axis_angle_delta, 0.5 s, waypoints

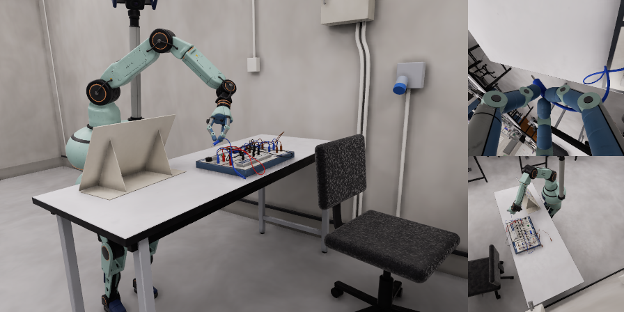R 534 178 920, 30 -57 -77, 64 71 -28, 6, tips 0 -17 146, 8 3 143, -8 1 142. Base. Camera 1478 -846 1174, -63 74 -23, 77 64 -3

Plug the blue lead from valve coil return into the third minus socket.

position: -0.5 14.2 -0.1; rotation: 0.74 -0.64 -0.20 28.8; gripper: 0.0; thumb: 0.0 -0.1 0.0; index: -0.9 -0.1 -0.4; middle: 0.8 0.0 -0.4
base: 0.0 0.0 0.0
